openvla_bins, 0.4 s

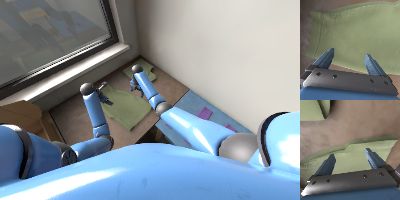R -107 -57 829, -11 60 79, 82 51 -27, 94. L -340 -1 788, 6 26 96, 77 60 -21, 94. Base. Camera 761, 0 -50 -87

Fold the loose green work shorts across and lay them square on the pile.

119 122 133 119 120 123 254 138 165 109 129 125 126 255 128 128 128
